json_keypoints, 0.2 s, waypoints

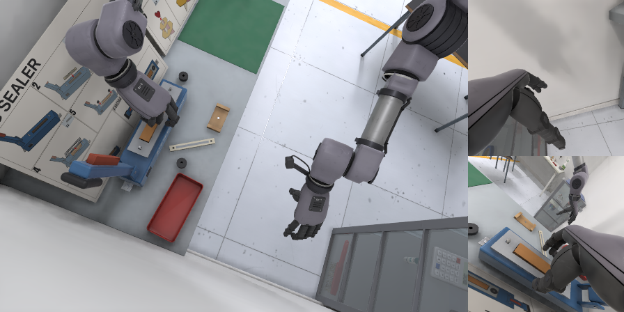R 381 -412 87, 8 -4 -100, 27 96 -2, 62, tips 15 8 124, 24 85 126, 5 86 125, -11 40 66, -27 38 59. L 568 -19 -3, 0 0 -100, -100 0 0, 96, tips 15 12 123, 26 -105 124, 5 -106 125, -16 -106 122, -40 -102 103. Base. Camera 674 -308 774, -29 14 -95, -10 98 18
{"right": {"points": [371.7, -407.0, 206.8, 370.0, -451.2, 88.0, 391.8, -372.3, 86.5], "thumb": [15.0, 8.4, 124.5], "index": [24.0, 85.0, 125.5], "middle": [5.0, 85.5, 125.5], "ring": [-11.3, 39.9, 65.7], "little": [-27.1, 37.8, 59.4]}, "left": {"points": [567.7, -19.5, 116.6, 509.8, -19.4, -3.5, 625.8, -19.5, -3.3], "thumb": [15.0, 12.0, 123.1], "index": [25.9, -105.4, 124.4], "middle": [5.0, -106.2, 125.3], "ring": [-16.1, -106.3, 121.7], "little": [-39.7, -102.0, 103.2]}, "base": [0.0, 0.0, 0.000]}

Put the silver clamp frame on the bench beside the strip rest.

{"right": {"points": [382.5, -408.9, 189.3, 375.4, -436.1, 69.4, 390.0, -382.9, 69.1], "thumb": [15.0, 16.7, 124.5], "index": [23.6, 76.3, 125.5], "middle": [5.0, 76.7, 125.5], "ring": [-11.5, 39.9, 65.8], "little": [-27.2, 38.0, 59.4]}, "left": {"points": [567.5, -18.4, 116.8, 509.5, -18.5, -3.2, 625.5, -18.5, -3.2]}, "base": [0.1, 0.0, 0.001]}
